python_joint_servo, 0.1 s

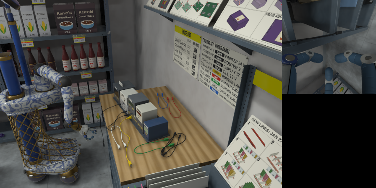R joints 64 88 -11 91 113 58 40, 353 -373 620, 74 -1 -67, -56 55 -63, 29, tips 0 -23 133, 19 11 133, -20 11 133. Torso joints 568. Base. Camera 60 -1916 1790, 38 80 -46, 90 -44 -2
arm.servo_j([1.109, 1.532, -0.194, 1.594, 1.968, 1.007, 0.691])
arm.gripper.move(0.029)
arm.move_thumb(0.000, -0.023, 0.133)
arm.move_index(0.019, 0.011, 0.133)
arm.move_middle(-0.020, 0.011, 0.133)
torso.move(0.568)
base.move(0.000, 0.000, 0.000)

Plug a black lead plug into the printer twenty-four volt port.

arm.servo_j([1.129, 1.620, -0.164, 1.486, 1.956, 0.970, 0.928])
arm.move_index(0.020, 0.011, 0.133)
arm.move_middle(-0.020, 0.012, 0.133)
